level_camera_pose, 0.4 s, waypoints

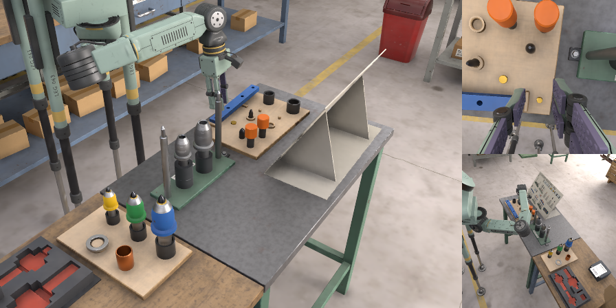R -18 702 1238, 12 99 -7, -49 -1 -87, 34. Base. Camera 1633, 1 59 81, 100 -2 0
R496675560512599493451499413034 B500500500

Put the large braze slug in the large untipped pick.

R506692575500600500461500408034
